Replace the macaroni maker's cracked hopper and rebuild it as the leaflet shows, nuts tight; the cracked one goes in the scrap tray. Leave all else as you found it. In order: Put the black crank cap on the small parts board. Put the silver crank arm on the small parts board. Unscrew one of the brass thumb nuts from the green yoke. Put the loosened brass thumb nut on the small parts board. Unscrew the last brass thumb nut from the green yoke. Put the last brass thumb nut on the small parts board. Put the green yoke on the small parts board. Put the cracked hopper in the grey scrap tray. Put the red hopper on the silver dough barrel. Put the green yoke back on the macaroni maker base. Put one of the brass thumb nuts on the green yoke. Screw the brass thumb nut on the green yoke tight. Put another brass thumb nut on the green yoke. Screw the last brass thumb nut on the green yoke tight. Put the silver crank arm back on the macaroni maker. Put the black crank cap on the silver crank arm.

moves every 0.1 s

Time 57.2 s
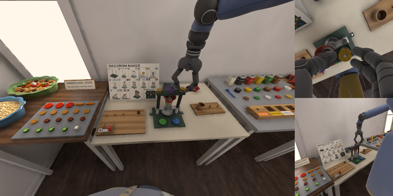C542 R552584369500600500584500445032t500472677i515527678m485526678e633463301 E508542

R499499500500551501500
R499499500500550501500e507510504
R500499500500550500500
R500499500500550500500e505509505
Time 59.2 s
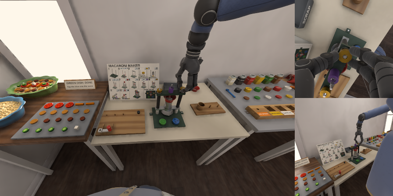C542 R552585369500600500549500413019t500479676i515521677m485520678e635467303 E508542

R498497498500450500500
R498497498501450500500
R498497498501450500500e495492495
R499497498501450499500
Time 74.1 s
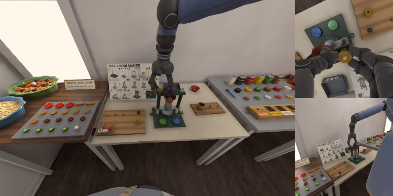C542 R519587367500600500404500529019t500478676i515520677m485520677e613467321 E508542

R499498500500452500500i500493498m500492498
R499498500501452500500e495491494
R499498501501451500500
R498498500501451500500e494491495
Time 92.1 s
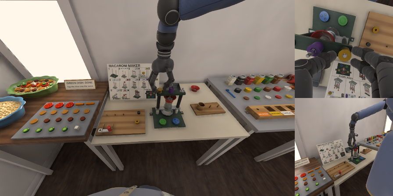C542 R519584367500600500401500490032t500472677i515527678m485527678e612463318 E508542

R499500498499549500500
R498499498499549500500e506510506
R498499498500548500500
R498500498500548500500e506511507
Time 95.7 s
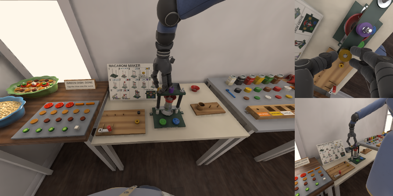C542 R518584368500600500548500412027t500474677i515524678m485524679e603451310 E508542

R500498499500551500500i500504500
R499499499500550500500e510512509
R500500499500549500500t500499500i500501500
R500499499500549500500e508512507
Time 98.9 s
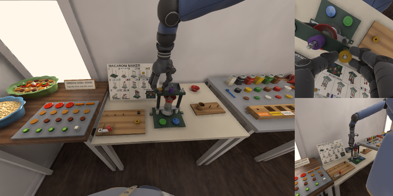C542 R519585367500600500415500447021t500478677i515520678m485522678e611462317 E508542

R498496500500451500500e494491494
R498496500500451499500e494491495
R497497500501452499500e493491495
R497497499501452500500
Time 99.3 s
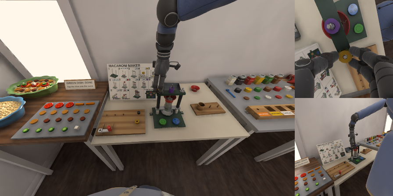C542 R519585367500600500471500404021t500478677i515520678m485522678e608458315 E508542

R497496499501451500500e494490493
R498497499500450500500e492489492
R497497499500450500500
R498497499501450500500e492490493
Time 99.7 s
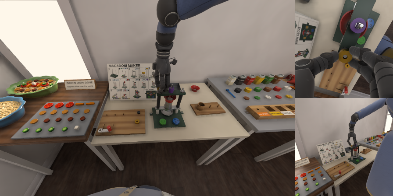C542 R518584368500600500543500410020t500478677i515520678m485522678e604453312 E508542

R498499498501449500500
R498498498500459500500
R499499499500479500500
R499499499500494500500
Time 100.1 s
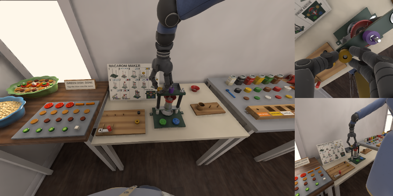C542 R518585368500600500580500440020t500478677i515520678m485522678e602450310 E508542

hold
hold
R499493499
R499487499e499495493
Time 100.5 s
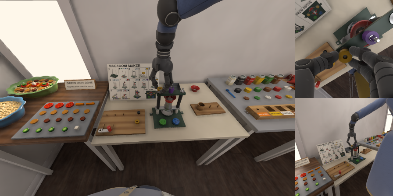C542 R518583367500600500580500439020t500478677i515520678m485522678e602450309 E508542

R498480499
R496475498500501500500
R488477495500502500500
R478485492500504499500
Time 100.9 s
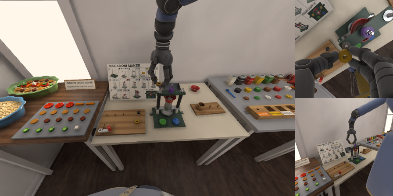C542 R515574366500600500578500438020t500478677i515520678m485522678e601446305 E508542

R465499488500506499500e478499510
R454512484500507500500e473504519
R451523482500507500500e470510525
R451529481500507500500e468514529
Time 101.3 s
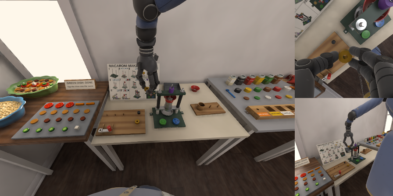C542 R497581360501600500572499430020t500478677i515520678m485522678e589447311 E508542

R452533482500508501500e466518531
R454535483500508501500e465520531
R456538483500508501500e464523531
R457540484500508501500e462526531
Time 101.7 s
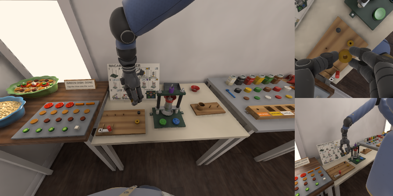C542 R477597353501600500563500422020t500478677i515520678m485522678e573454324 E508542

R459542485500508501500e462529530
R462544486500508501500e462531529
R466547487500508501500e462534528
R470548488500507500500e464536526
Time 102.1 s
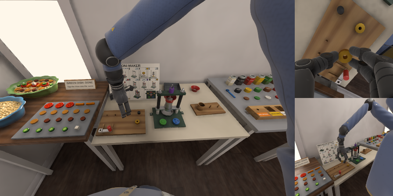C542 R462617348500600499553499415020t500478677i515520678m485522678e555467336 E508542

R478547491501507500500e470536523
R485542494501506501500e478532520
R493532497500504501500e488524515
R498522498
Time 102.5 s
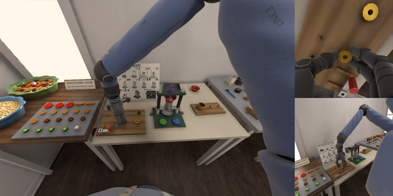C542 R457633346500600499547499412020t500478677i515520678m485522678e544479344 E508542

R500514499
R500509499t500508497i500494498m500492497
Rt500503499i500498499m500497499
R500501499t500499500i500501500m500501500
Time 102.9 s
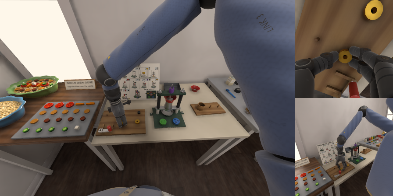C542 R457637346500600500547500412021t500478676i515521678m485522678e543483346 E508542

Rt500498500i500502500m500502500
Rt500496500i500503500m500504500
Rt500495500i500504500m500505500
R499501499t500491500i500508500m500508500
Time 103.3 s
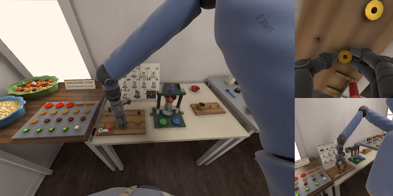C542 R457637346500600500547500412025t500476676i515523677m485524677e544483346 E508542

Rt500491501i500509501m500508501
Rt500491501i500510501m500508501
Rt500493501i500509501m500507501
Rt500494501
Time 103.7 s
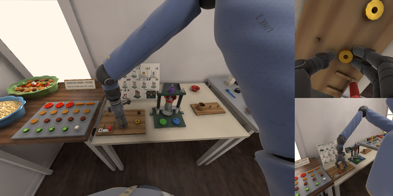C542 R457637346500600500547500412039t500468676i515530677m485529677e543483346 E508542

Rt500496501i500505501m500504501
Rt500504499i500498500m500498500
Rt500509498i500493499m500493499
Rt500513497i500491498m500491498
R500499499t500512497i500490498m500490498
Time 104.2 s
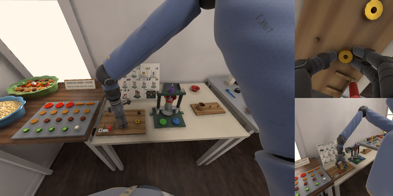C542 R457637346500600499547499412029t500475675i515527677m485526677e543483346 E508542

R499491500t500495502i500502501m500503501
R499485499t500490503i500505502m500507502
Rt500489503i500507502m500508502
Rt500496501i500503501m500503501
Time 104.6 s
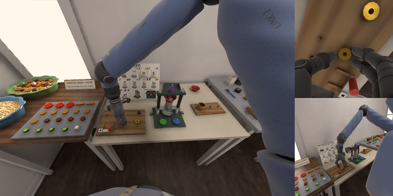C542 R457633346500600500547500412036t500470677i515528678m485529678e545481345 E508542

R500499500
R499499499t500502500i500499500m500498500
R499493499t500505500i500495500m500495500
R500484499t500499500i500502500m500502500
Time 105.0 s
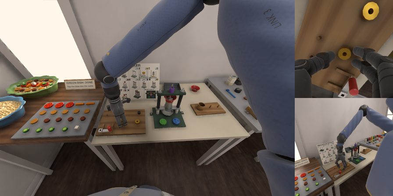C542 R457632345500600499547500412036t500470677i515528678m485528678e545480345 E508542

R506470501500502500500t500492500i500508500m500508500
R515459503500505500500
R525453506500506500500e536471482
R532451509500506500500m500503500e542470478
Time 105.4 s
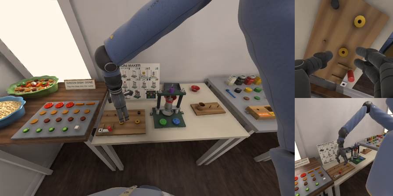C542 R463617347500600500542500409050t500463677i515536678m485535678e556470339 E508542

R537451510500507500500e546472477
R540453511500507499500e547476476
R542455511499507499500e546478475
R542457511499507499500
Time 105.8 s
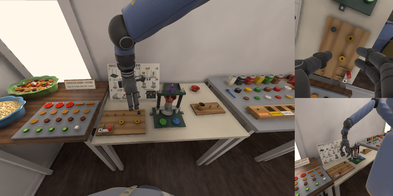C542 R480597352499600500532500405052t500462677i515536678m485536678e576459328 E508542

R544458513500507499500
R546460513500506499500
R547462513500506499500e540486470
R548464514500507499500e537487469
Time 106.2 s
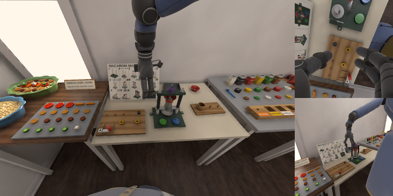C542 R499580357499600500523500403052t500462677i515536678m485536678e595452315 E508542

R549467515500507499500e536490470
R552470515500507499500e535494472
R552479515500507499500e533498477
R551489515500506499500e529502482
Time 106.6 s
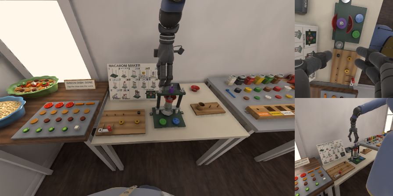C542 R522568364499600500513500401052t500462677i515536678m485536678e611449302 E508542

R542506512500506499500
R530522508500505498500
R516537505500504498500
R505545502e505520522
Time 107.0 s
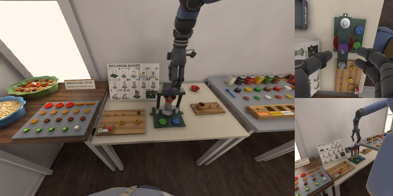C542 R535576368499600500505500400052t500462677i515536678m485536678e620455303 E508542

R500541500e502518520
R499530498t500502500i500498500m500498500e502514515
R499519498501501500500t500510500i500490500m500490500e503511510
R499512499t500504499i500498499m500497499
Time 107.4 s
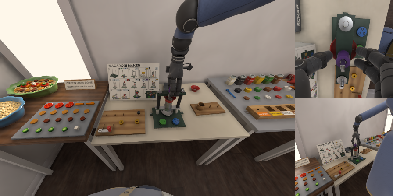C542 R536590368500600500504500400047t500465677i515534678m485534678e620460309 E508542

R499506499500500500500t500501500i500499500m500499500
Rt500505500i500495500m500495500
R498499499t500504500i500492500m500496500
Rt500505500i500491500m500495500
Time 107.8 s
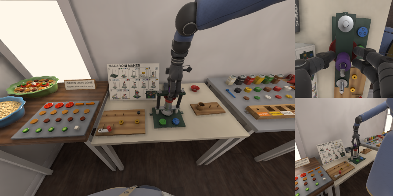C542 R536592368500600500504500400036t500470677i515528678m485529678e620461310 E508542

Rt500501500i500495500m500495500
Ri500501500m500495500
Rt500504499i500498499m500498499
Rt500511497i500492498m500494498
Rt500519494i500486496m500489496
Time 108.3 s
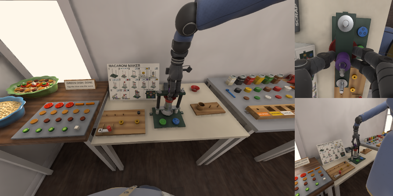C542 R536592368500600500504500400032t500472677i515526678m485526678e620461310 E508542

Rt500520492i500484495m500486495
Rt500520493i500484495m500485495
hold
Ri500483495
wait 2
R499494499
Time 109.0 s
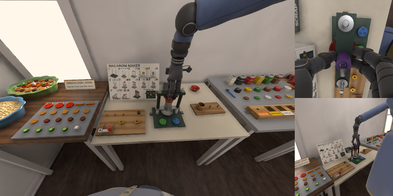C542 R536592367500600500504500400030t500473676i515525678m485526678e620461310 E508542

R499489499
R499479499
R499469499
R499462499e499484482
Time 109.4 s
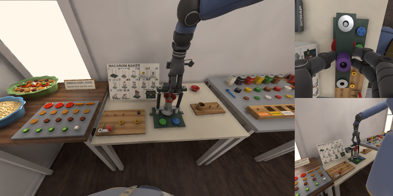C542 R536583367500600500504500400030t500473676i515525678m485526678e621458307 E508542

R498458499e497482481
R492459497e494483484
R484462494e489485488
R469471490e481487497
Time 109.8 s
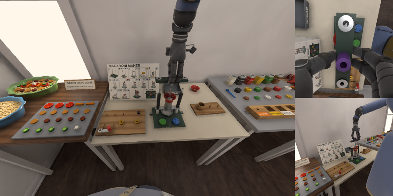C542 R532566366500600500504500400030t500473676i515525678m485526678e617450299 E508542

R453482484e473489506
R442495480e467493515
R439506479e465499521
R441517480e465505526
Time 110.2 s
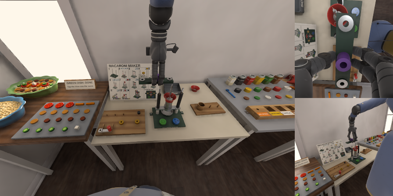C542 R508566359501600500504500400030t500473676i515525678m485526678e603447304 E508542

R444525481e465509529
R447532482e464514532
R451537482e464517534
R455544484e464522535
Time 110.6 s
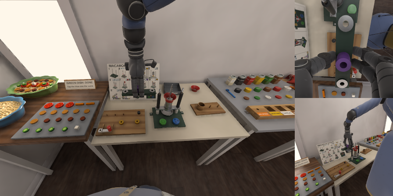C542 R487581351501600500504500400030t500473676i515525678m485526678e586451317 E508542

R460549486e464526535
R467554488e467530535
R472556490e469532535
R479559492e472536534
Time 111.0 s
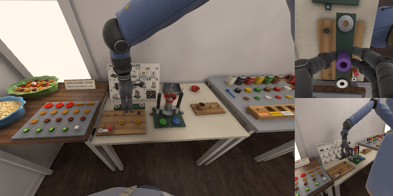C542 R473604347501600500504500400030t500473676i515525678m485526678e570462331 E508542

R484561494e475539532
R491557496e480537528
R496549498e485533523
R498536499e492526517
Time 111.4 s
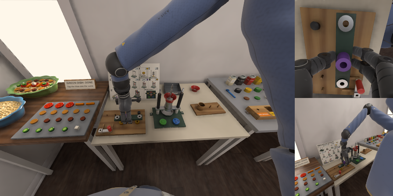C542 R470628346501600500505500400030t500473676i515525678m485526678e560477343 E508542

R499523499e496518511
R500513500e498511507
R500510499t500517494i500485495m500487496e499508505
R500506499t500508498i500493498m500494498
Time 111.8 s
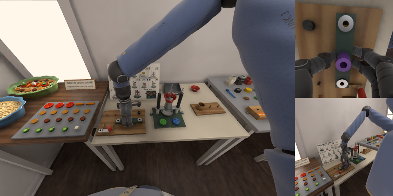C542 R470634346500600500505500400030t500473676i515525678m485526678e558482346 E508542

Rt500499500i500501500m500501500
Rt500498500i500502500m500502500
Rt500497500i500503500m500503500
Rt500497500i500504500m500504500
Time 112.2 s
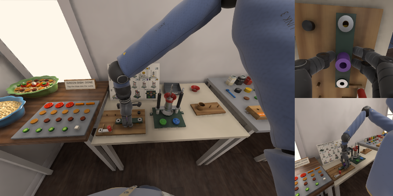C542 R470634346500600500505500400036t500470677i515528678m485528678e558482347 E508542

Rt500491500i500509500m500509500
Rt500493500m500507500
hold
Rm500502500
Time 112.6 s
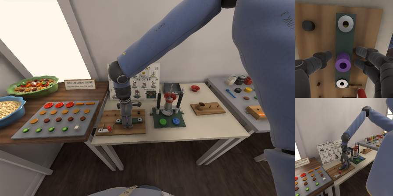C542 R470634346500600500505500400051t500462677i515536678m485536678e558482347 E508542

hold
hold
R499490499
R499478499
R499463499
